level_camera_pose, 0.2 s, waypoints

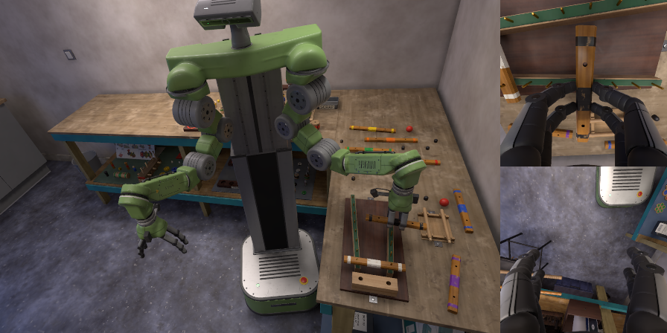R -428 810 619, 0 100 0, 100 0 2, 126, tips 18 -74 147, 18 74 147, -18 74 147, -18 -74 147. L 369 858 675, 1 100 0, 36 -1 93, 18, tips 18 18 146, 18 -17 146, -18 -17 146, -18 18 146. Base. Camera 955, -10 62 78, 99 15 0
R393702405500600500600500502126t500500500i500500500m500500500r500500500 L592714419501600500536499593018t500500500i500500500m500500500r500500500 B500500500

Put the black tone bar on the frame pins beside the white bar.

L583715409500600500532500595004t500485494i500521490m500520491r500479491
